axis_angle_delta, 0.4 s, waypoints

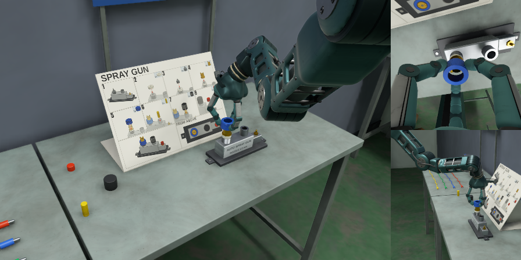R 460 -350 981, 0 0 -100, -84 -54 0, 36, tips 0 -25 152, 22 12 152, -24 14 152. Base. Camera 0 394 1498, 52 -66 -54, -77 -64 4

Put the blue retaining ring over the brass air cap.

position: 0.0 0.0 -1.1; gripper: 2.1; thumb: 0.0 1.0 -0.4; index: -1.3 -0.7 -0.6; middle: 1.3 -0.7 -0.5
base: 0.0 0.0 0.0
